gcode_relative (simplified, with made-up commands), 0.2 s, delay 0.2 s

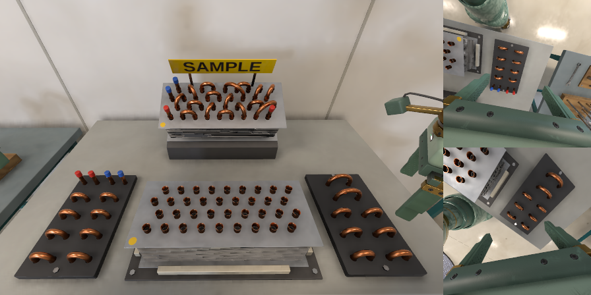R 399 -337 234, 0 0 -100, 79 -61 0, 110. L 402 417 303, 0 0 -100, 0 100 0, 110. Base. Head 0 41. Camera 173 0 526, 76 0 -65, 0 -100 0

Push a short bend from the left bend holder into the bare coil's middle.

T1 G91 G1 X-6.3 Y1.1 Z-2.3 A0.0 B0.4 C10.2 S110.0
